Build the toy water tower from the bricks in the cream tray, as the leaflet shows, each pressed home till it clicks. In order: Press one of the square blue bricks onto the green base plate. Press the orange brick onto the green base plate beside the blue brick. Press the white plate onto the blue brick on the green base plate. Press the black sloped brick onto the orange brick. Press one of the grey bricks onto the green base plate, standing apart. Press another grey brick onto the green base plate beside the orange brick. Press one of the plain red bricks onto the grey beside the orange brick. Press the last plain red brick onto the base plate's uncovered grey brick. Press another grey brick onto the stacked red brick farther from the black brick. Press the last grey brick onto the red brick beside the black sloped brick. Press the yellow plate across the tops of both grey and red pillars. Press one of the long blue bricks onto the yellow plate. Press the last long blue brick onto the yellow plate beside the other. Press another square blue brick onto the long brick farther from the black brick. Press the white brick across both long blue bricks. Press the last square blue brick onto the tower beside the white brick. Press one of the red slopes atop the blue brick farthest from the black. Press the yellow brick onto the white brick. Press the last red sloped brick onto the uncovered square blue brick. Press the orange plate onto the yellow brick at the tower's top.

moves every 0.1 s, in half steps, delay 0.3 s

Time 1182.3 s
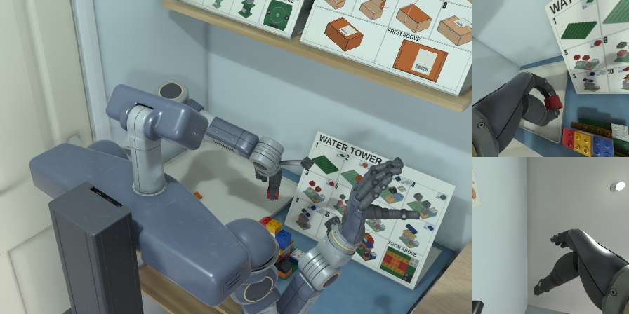C535 R581672476591459493460410516096t515488623i521606624m504606625r487607622l472604602e525790479 L529760583500600501483501401025t515472624i524432625m507432625r490457556l478458551e460698600

L516514432500546500500
L512520447498532500500
L508526463498518500500
L503528478500510500500
L499526494
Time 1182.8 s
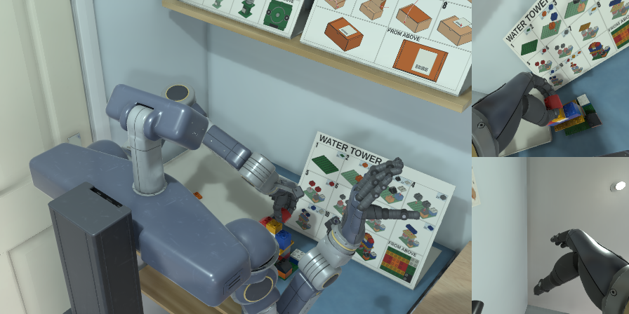C535 R581672476591459493460410516096t515488623i521606624m504606625r487607622l472604602e525790479 L535762562500600500440500420025t515472624i524432625m507432625r490457556l478458551e464698597

L498522500
L496516499
L496510499
L498506500
hold
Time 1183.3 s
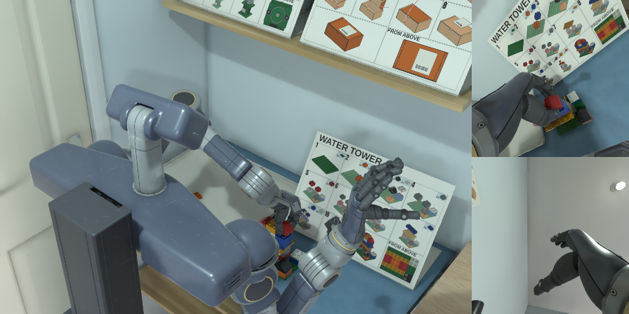C535 R581672476591459493460410516096t515488623i521606624m504606625r487607622l472604602e525790479 L536769558500600500435500424025t515472624i524432625m507432625r490457556l478458551e468703596

hold
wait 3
L493498503500496500500
L491498504e496494501
L493500503500498500500e498494500
L496504501
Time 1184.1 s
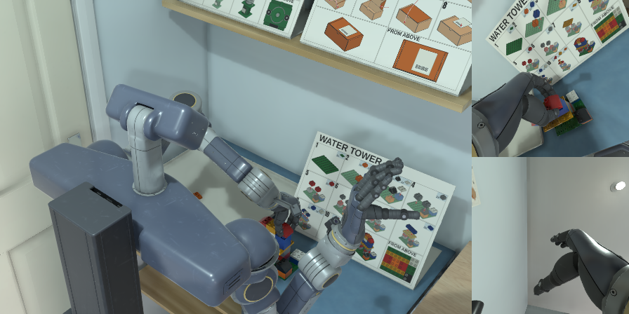C535 R581672476591459493460410516096t515488623i521606624m504606625r487607622l472604602e525790479 L536771559500600500435500424025t515472624i524432625m507432625r490457556l478458551e468704596

L498506500
L498508500
hold
L496500501
L496500499
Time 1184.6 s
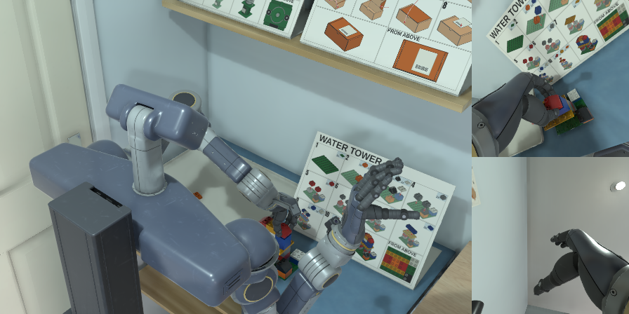C535 R581672476591459493460410516096t515488623i521606624m504606625r487607622l472604602e525790479 L535772559500600500436500423025t515472624i524432625m507432625r490457556l478458551e468703597

L497500497
L499500496
L500500498
L502500500
L500502502
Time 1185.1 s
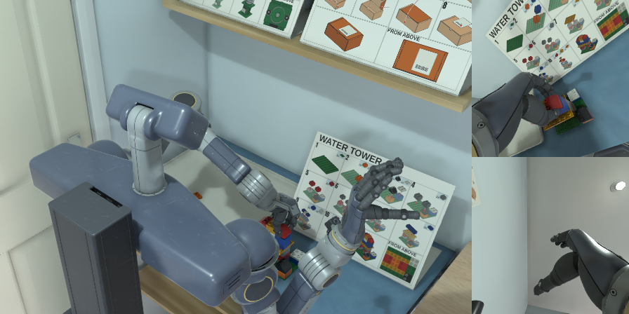C535 R581672476591459493460410516096t515488623i521606624m504606625r487607622l472604602e525790479 L534772559500600500436500423025t515472624i524432625m507432625r490457556l478458551e468704597

L498512502
L496520499
L496518499
hold
hold
